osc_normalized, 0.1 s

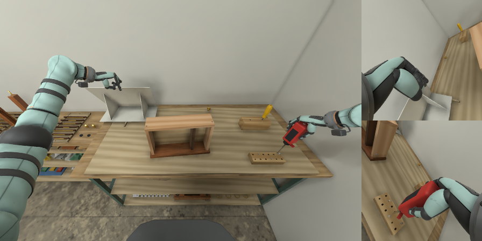R 451 -508 267, -1 4 -100, 94 34 0, 35, tips 16 15 104, 22 62 105, 5 62 105. L 644 300 376, 17 -30 -94, -67 66 -33, 0, tips 18 -37 68, 15 -40 105, 5 -37 63. Base. Head 0 42. Camera 86 -1 683, 73 0 -68, 0 -100 0

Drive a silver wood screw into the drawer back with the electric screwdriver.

[0.002, -0.002, -0.040, 0.000, 0.000, 0.000, 0.50, 0.000, 0.000, 0.000, 0.000, 0.000, 0.000, 0.000, 0.000, 0.000, 0.000, 0.000, 0.000, 0.000, 0.000, 0.000, 1.00, 0.000, 0.000, 0.000, 0.000, 0.000, 0.000, 0.000, 0.000, 0.000, 0.000, 0.000, 0.000, 0.000, 0.000]
